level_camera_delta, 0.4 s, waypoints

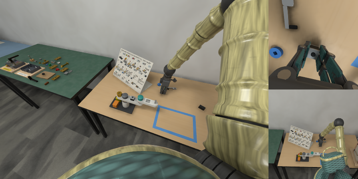R 265 661 642, -1 100 0, -28 0 -96, 27. Base. Head -16 45. Camera 696, 0 71 71, 100 0 0

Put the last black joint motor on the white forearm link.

R432398418500504500490 B500500500 E501500
